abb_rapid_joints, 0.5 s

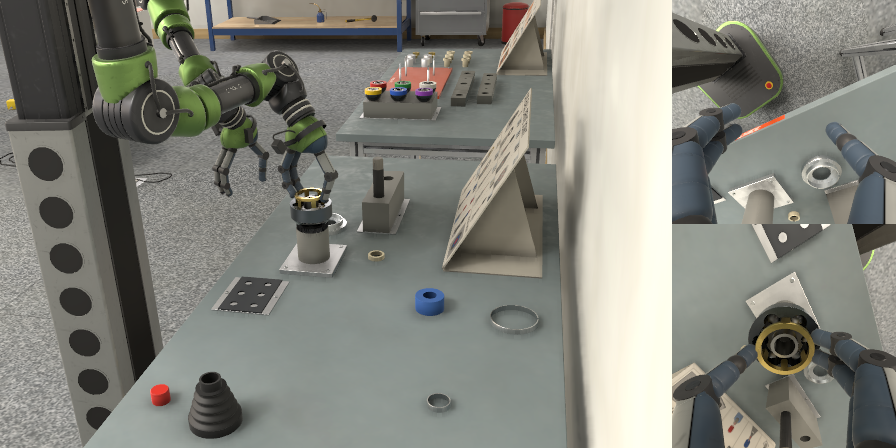R joints -62 -2 95 -41 -94 -89, 315 63 155, 0 -1 -100, -85 53 -1, 53, tips 0 -35 146, 12 35 146, -12 35 146. L joints -58 -51 114 -39 -79 -60, 135 261 101, 0 0 -100, 65 76 0, 87, tips 0 53 145, 12 -51 147, -12 -51 147. Torso joints 837. Base. Camera 523 -1303 706, -11 91 -41, 99 9 -5
T_ROB_R: MoveAbsJ [-61.6,-2.4,94.6,-40.5,-94.1,-89.0], vmax, fine, tool0;
T_ROB_R: g_MoveTo 53.0;
T_ROB_R: Set_thumb [0.0,-35.2,145.6];
T_ROB_R: Set_index [11.5,35.3,146.4];
T_ROB_R: Set_middle [-11.5,34.5,146.4];
T_ROB_L: MoveAbsJ [-57.6,-51.4,114.1,-38.6,-79.3,-59.8], vmax, fine, tool0;
T_ROB_L: g_MoveTo 87.1;
T_ROB_L: Set_thumb [0.0,52.8,145.1];
T_ROB_L: Set_index [11.5,-51.4,146.7];
T_ROB_L: Set_middle [-11.5,-51.3,146.8];
Set_torso [836.6];
Set_base [0.0,0.0,0.0];

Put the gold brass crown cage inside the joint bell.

T_ROB_R: MoveAbsJ [-61.6,-2.3,93.5,-40.5,-93.2,-88.3], vmax, fine, tool0;
T_ROB_R: g_MoveTo 51.4;
T_ROB_L: g_MoveTo 87.4;
T_ROB_L: Set_thumb [0.0,52.7,145.1];
T_ROB_L: Set_index [11.5,-51.8,146.7];
T_ROB_L: Set_middle [-11.5,-52.0,146.8];
Set_base [0.2,0.0,0.0];
